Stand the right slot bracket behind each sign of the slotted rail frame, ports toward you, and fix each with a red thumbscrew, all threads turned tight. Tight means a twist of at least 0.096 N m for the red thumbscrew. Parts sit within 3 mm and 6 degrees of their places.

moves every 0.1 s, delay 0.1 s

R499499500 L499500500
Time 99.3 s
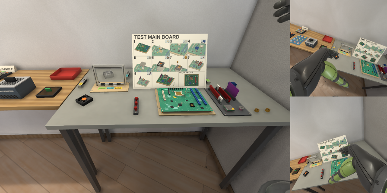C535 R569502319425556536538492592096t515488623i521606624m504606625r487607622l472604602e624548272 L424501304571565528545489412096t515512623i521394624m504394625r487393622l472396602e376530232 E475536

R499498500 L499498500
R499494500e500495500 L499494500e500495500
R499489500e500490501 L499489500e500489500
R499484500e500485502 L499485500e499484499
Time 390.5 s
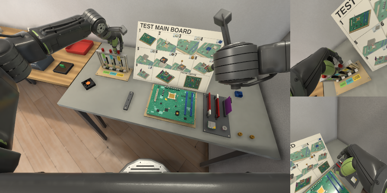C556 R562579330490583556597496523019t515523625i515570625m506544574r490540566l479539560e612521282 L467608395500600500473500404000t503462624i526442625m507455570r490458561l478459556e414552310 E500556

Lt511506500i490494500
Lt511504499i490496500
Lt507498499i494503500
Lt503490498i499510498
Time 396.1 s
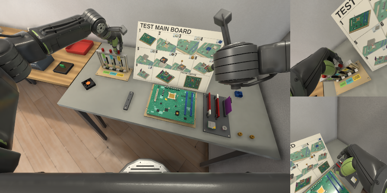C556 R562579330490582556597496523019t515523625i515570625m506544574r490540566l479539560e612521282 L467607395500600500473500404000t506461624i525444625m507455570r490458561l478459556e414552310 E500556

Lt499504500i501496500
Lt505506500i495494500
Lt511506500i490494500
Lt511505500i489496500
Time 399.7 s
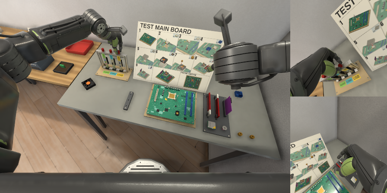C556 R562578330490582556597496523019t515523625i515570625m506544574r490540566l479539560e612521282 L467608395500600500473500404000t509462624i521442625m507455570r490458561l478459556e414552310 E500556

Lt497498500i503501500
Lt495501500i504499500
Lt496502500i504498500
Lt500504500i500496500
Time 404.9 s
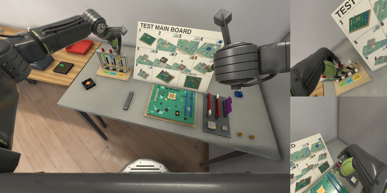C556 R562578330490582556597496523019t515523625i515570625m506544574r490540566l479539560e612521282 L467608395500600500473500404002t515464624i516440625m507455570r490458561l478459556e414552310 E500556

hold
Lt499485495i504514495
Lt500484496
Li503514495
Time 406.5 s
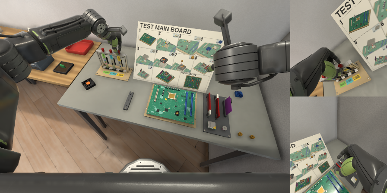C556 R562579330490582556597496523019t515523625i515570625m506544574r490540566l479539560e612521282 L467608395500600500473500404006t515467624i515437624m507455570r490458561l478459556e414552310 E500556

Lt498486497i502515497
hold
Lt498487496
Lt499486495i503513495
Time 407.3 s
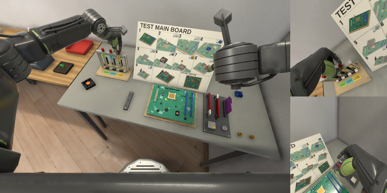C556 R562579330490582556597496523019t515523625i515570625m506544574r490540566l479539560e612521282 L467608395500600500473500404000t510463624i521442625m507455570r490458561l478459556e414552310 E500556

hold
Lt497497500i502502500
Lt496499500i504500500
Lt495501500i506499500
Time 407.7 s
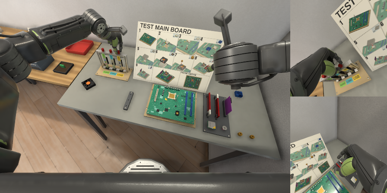C556 R562579330490582556597496523019t515523625i515570625m506544574r490540566l479539560e612521282 L467608395500600500473500404000t506461624i524443625m507455570r490458561l478459556e414552310 E500556

Lt498502500i503498500
Lt503505500i498495500
Lt508506500i491494500
Lt512506500i489495500
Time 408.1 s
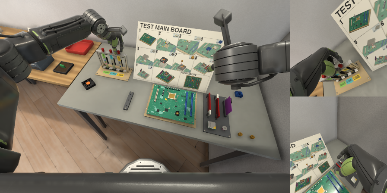C556 R562579330490583556597496523019t515523625i515570625m506544574r490540566l479539560e612521282 L467608395500600500473500404002t505464624i525439625m507455570r490458561l478459556e414552310 E500556

Lt510502499i492499499
Lt506495499i497506499
Lt502488497i501512497
Lt501485496i502515496
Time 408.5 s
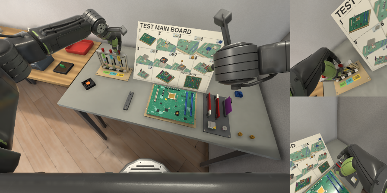C556 R562578330490582556597496523019t515523625i515570625m506544574r490540566l479539560e612521282 L467608395500600500473500404004t516466624i516439624m507455570r490458561l478459556e414552310 E500556

Lt498487496
Lt497487496
Lt497486496i502513496
Li503514496
Lt498485496
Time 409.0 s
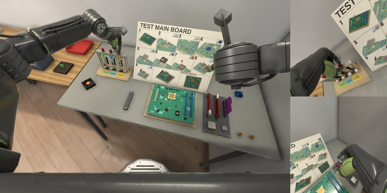C556 R562579330490582556597496523019t515523625i515570625m506544574r490540566l479539560e612521282 L467608395500600500473500404001t514464624i517441625m507455570r490458561l478459556e414552310 E500556

Lt499484496i503514495
Li502514495
Lt502484496i502514495
hold
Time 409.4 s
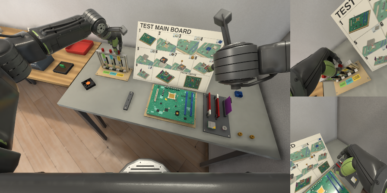C556 R562579330490582556597496523019t515523625i515570625m506544574r490540566l479539560e612521282 L467608395500600500473500404000t509462624i521443625m507455570r490458561l478459556e414552310 E500556

Lt497498500i503501500
Lt495501500i504498500
Lt496502500i504497500
Lt500504500i500495500
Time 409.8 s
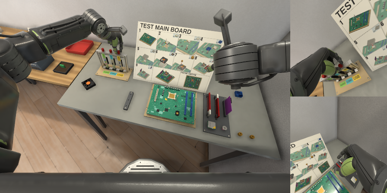C556 R562579330490582556597496523019t515523625i515570625m506544574r490540566l479539560e612521282 L467608395500600500473500404000t505461624i526443625m507455570r490458561l478459556e414552310 E500556

Lt506506500i494494500
L500499498t511506500i489494500
Lt511504500i490496500
Lt507498499i494503499
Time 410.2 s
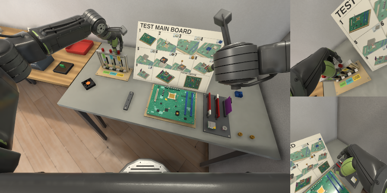C556 R562579330490583556597496523019t515523625i515570625m506544574r490540566l479539560e612521282 L467608395500600500473500404005t509466624i521437625m507455570r490458561l478459556e414552310 E500556

Lt503490498i499510498
Lt502485496i502515496
Lt498486496i502514496
hold
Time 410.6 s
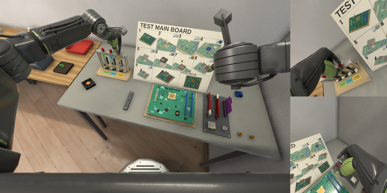C556 R562578330490582556597496523019t515523625i515570625m506544574r490540566l479539560e612521282 L467608395500600500473500404002t516464624i516440624m507455570r490458561l478459556e414553310 E500556

Li503514496
Lt498486496
Lt499485496
L499499499i503514495
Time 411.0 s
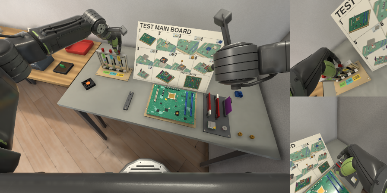C556 R562579330490582556597496523019t515523625i515570625m506544574r490540566l479539560e612521282 L467608395500600500473500404001t512464624i517441625m507455570r490458561l478459556e414552310 E500556

Lt502484496
Lt502484496
Li500514495
Lt497497500i503502500
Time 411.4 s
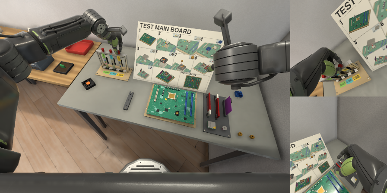C556 R562578330490582556597496523019t515523625i515570625m506544574r490540566l479539560e612521282 L467608395500600500473500404000t509462624i522442625m507455570r490458561l478459556e414553310 E500556

Lt495500500i504500500
Lt495501500i505498500
Lt498503499i502497499
Lt504505500i497495500
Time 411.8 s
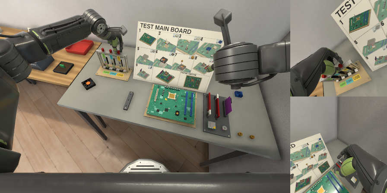C556 R562579330490583556597496523019t515523625i515570625m506544574r490540566l479539560e612521282 L467608395500600500473500404000t504461624i526443625m507455570r490458561l478459556e414553310 E500556

Lt510506500i491494500
Lt512505500i489495500
Lt509501499i493500500
Lt504494498i497507499
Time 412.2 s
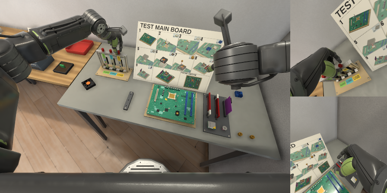C556 R562579330490582556597496523019t515523625i515570625m506544574r490540566l479539560e612521282 L467608395500600500473500404007t512467624i519436625m507455570r490458561l478459556e414553310 E500556

Lt502487497i501514497
Lt501485496i502515496
Lt498487497
Lt497487496
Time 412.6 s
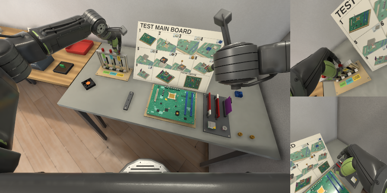C556 R562578330490582556597496523019t515523625i515570625m506544574r490540566l479539560e612521282 L467608395500600500473500404002t516464624i516440625m507455570r490458561l478459556e414553310 E500556

Lt498486496i503513495
Li503514495
Lt499485496i503514495
Lt500484496i502514495
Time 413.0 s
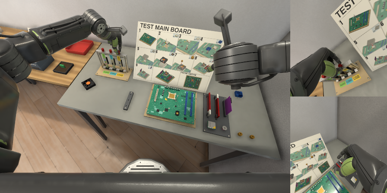C556 R562579330490582556597496523019t515523625i515570625m506544574r490540566l479539560e612521282 L467608395500600500473500404001t513464624i518441625m507455570r490458561l478459556e414553310 E500556

Li502514495
Lt502484496
hold
Lt497499500i503500500
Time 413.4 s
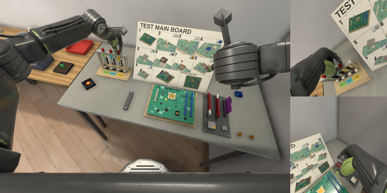C556 R562578330490582556597496523019t515523625i515570625m506544574r490540566l479539560e612521282 L467608395500600500473500404000t508461624i523443625m507455570r490458561l478459556e414553310 E500556

Lt495501500i505498500
Lt496502500i504497500
Lt501505500i499495500
Lt508507500i493494500
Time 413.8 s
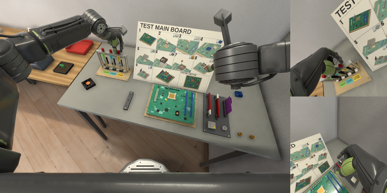C556 R562579330490583556597496523019t515523625i515570625m506544574r490540566l479539560e612521282 L467608395500600500473500404000t503461624i527442625m507455570r490458561l478459556e414553310 E500556

Lt512506500i489495500
Lt510503499i491498500
Lt506496498i495504499
Lt503489498i500511498
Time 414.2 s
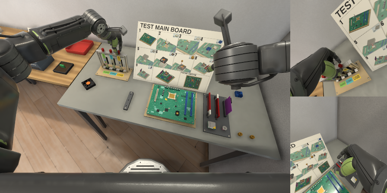C556 R562578330490582556597496523019t515523625i515570625m506544574r490540566l479539560e612521282 L467608395500600500473500404007t515468624i516436625m507455570r490458561l478459556e414553310 E500556

Lt501485497i502515497
Lt498486497i502514497
Li502513496
hold
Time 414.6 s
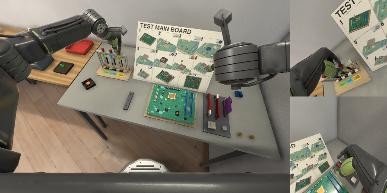C556 R562578330490582556597496523019t515523625i515570625m506544574r490540566l479539560e612521282 L467608395500600500473500404002t516464624i516440625m507455570r490458561l478459556e414552310 E500556

Lt498486496i503514495
Lt499485495i504514495
Lt500484495
Lt501484496
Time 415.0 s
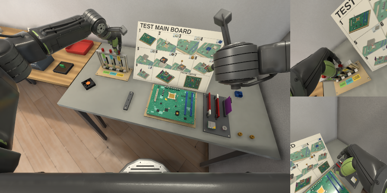C556 R562579330490582556597496523019t515523625i515570625m506544574r490540566l479539560e612521282 L467608395500600500473500404000t511463624i519442625m507455570r490458561l478459556e414553310 E500556

Li501514495
Lt503484496
Lt497498500i503502500
Lt495501500i503499500
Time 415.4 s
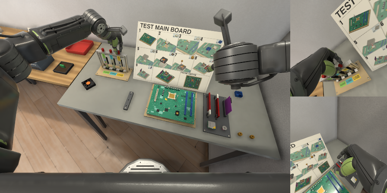C556 R562579330490582556597496523019t515523625i515570625m506544574r490540566l479539560e612521282 L467608395500600500473500404000t508461624i524444625m507455570r490458561l478459556e414553310 E500556

Li504498500
Lt499504500i501496500
Lt505506500i495494500
Lt510506500i490494500
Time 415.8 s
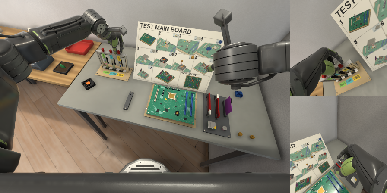C556 R562579330490583556597496523019t515523625i515570625m506544574r490540566l479539560e612521282 L467608395500600500473500404000t503462624i527442625m507455570r490458561l478459556e414553310 E500556

Lt512505500i490496500
Lt508499499i494501499
Lt504492498i498508498
Lt501486497i501514497
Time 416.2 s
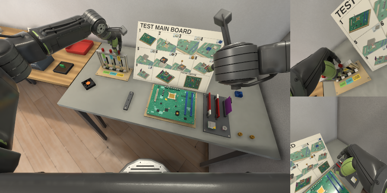C556 R562578330490582556597496523019t515523625i515570625m506544574r490540566l479539560e612521282 L467608395500600500473500404007t515468624i516436625m507455570r490458561l478459556e414553310 E500556

Lt498486496i502514496
Li502513496
Lt498487496
Lt499486496i503513496
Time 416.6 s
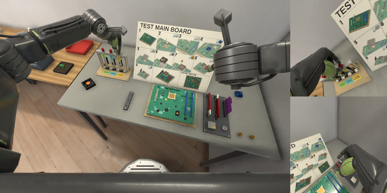C556 R562578330490582556597496523019t515523625i515570625m506544574r490540566l479539560e612521282 L467608395500600500473500404001t514464624i516441625m507455570r490458561l478459556e414553310 E500556

Lt499485496
Li504514496
Lt501484496
Li502514495
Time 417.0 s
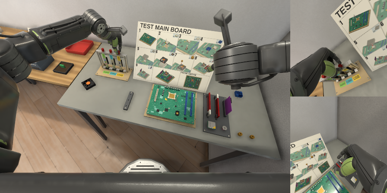C556 R562578330490582556597496523019t515523625i515570625m506544574r490540566l479539560e612521282 L467608395500600500473500404000t511463624i519441625m507455570r490458561l478459556e414553310 E500556

Lt503484496
Lt497497500i503502500
Lt495499500i504500500
Lt494501499i505499499
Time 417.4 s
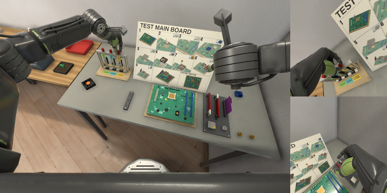C556 R562578330490582556597496523019t515523625i515570625m506544574r490540566l479539560e612521282 L467608395500600500473500404000t508462624i523443625m507455570r490458561l478459556e414552310 E500556

Lt497502499i502498499
Lt503505500i498495500
Lt509506500i492494500
Lt512506500i489495500
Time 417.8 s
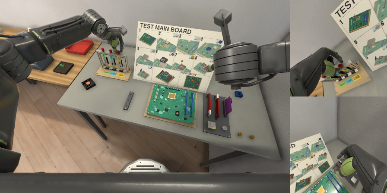C556 R562579330490583556597496523019t515523625i515570625m506544574r490540566l479539560e612521282 L467608395500600500473500404000t504463624i526441624m507455570r490458561l478459556e414553310 E500556

Lt510502500i492499500
Lt505495499i496505499
Lt502487497i500512497
Lt501484496i502515496
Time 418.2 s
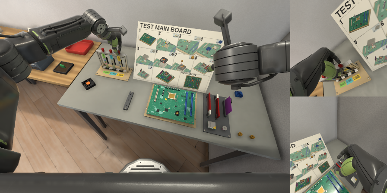C556 R562578330490582556597496523019t515523625i515570625m506544574r490540566l479539560e612521282 L467608395500600500473500404004t516466624i516439624m507455570r490458561l478459556e414553310 E500556

Lt498487496
Lt498487496i502513496
Lt498486496i503513496
Li503514496
Lt499485496i504514496
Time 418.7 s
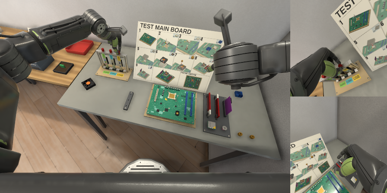C556 R562579330490582556597496523019t515523625i515570625m506544574r490540566l479539560e612521282 L467608395500600500473500404001t514464624i517441625m507455570r490458561l478459556e414553310 E500556

Lt499484495i503514495
Lt500484496
Lt502484496i501514495
hold
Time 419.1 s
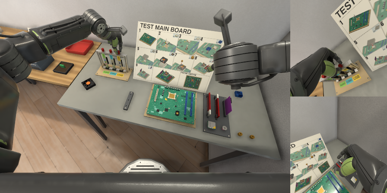C556 R562579330490582556597496523019t515523625i515570625m506544574r490540566l479539560e612521282 L467608395500600500473500404000t509462624i521443625m507455570r490458561l478459556e414553310 E500556

Lt497498500i503501500
Lt495501500i504498500
Lt496502500i503497500
Lt500504500i499495500
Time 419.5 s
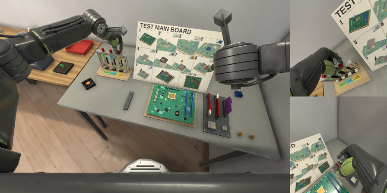C556 R562579330490582556597496523019t515523625i515570625m506544574r490540566l479539560e612521282 L467608395500600500473500404000t505461624i526444625m507455570r490458561l478459556e414553310 E500556

Lt507506500i494494500
Lt511506500i489494500
Lt511505500
Lt507498499i495502499
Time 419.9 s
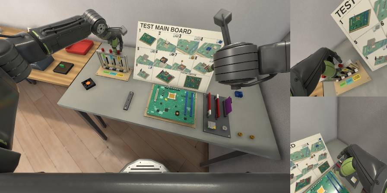C556 R562579330490583556597496523019t515523625i515570625m506544574r490540566l479539560e612521282 L467608395500600500473500404005t509466624i521437625m507455570r490458561l478459556e414553310 E500556

Lt503490498i499510498
Lt501485496i501515496
Lt498486496i502514496
hold
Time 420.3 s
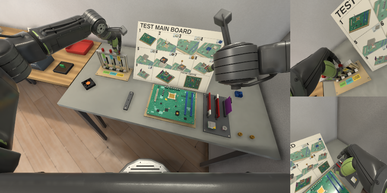C556 R562578330490582556597496523019t515523625i515570625m506544574r490540566l479539560e612521282 L467608395500600500473500404002t516464624i516440624m507455570r490458561l478459556e414553310 E500556

Lt498487496i503513496
Lt499486496i503513496
Lt499485496i503513496
Li503514496
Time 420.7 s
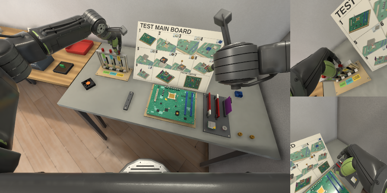C556 R562579330490582556597496523019t515523625i515570625m506544574r490540566l479539560e612521282 L467608395500600500473500404001t513464624i517441625m507455570r490458561l478459556e414553310 E500556

Lt501484496
Lt502484496
Li500513495
Lt497497500i503502500
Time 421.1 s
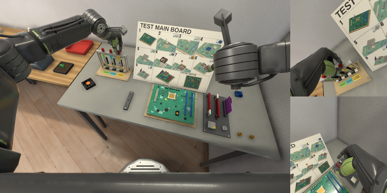C556 R562579330490582556597496523019t515523625i515570625m506544574r490540566l479539560e612521282 L467608395500600500473500404000t508462624i522443625m507455570r490458561l478459556e414552310 E500556

Lt495499500i504500500
Lt495501500i505498500
Lt498503499i501497499
Lt504506499i496494499
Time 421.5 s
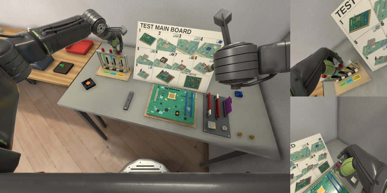C556 R562579330490583556597496523019t515523625i515570625m506544574r490540566l479539560e612521282 L467608395500600500473500404000t504461624i526443625m507455570r490458561l478459556e414553310 E500556

Lt510507500i491494500
Lt512505500i489495500
Lt509501500i493500500
Lt505493499i498507499
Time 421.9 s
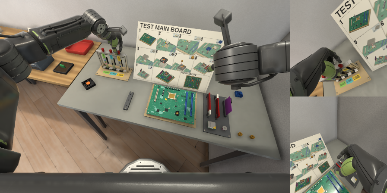C556 R562578330490582556597496523019t515523625i515570625m506544574r490540566l479539560e612521282 L467608395500600500473500404008t514468624i517436625m507455570r490458561l478459556e414553310 E500556

Lt502487497i501513497
Lt501485496i502515496
Lt498487496
Lt497487496
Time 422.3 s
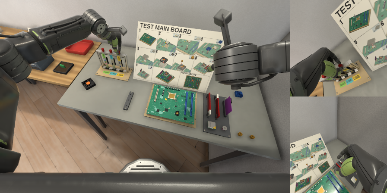C556 R562578330490582556597496523019t515523625i515570625m506544574r490540566l479539560e612521282 L467608395500600500473500404002t516464624i516440624m507455570r490458561l478459556e414553310 E500556

Lt497486496i503513496
Lt498485496
Li504514496
Lt501484496
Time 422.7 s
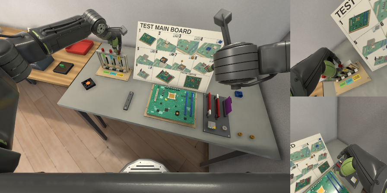C556 R562579330490582556597496523019t515523625i515570625m506544574r490540566l479539560e612521282 L467608395500600500473500404000t511464624i518441625m507455570r490458561l478459556e414553310 E500556

Li502514495
L499500499
Lt503484496i499513495
Lt496498500i503501500
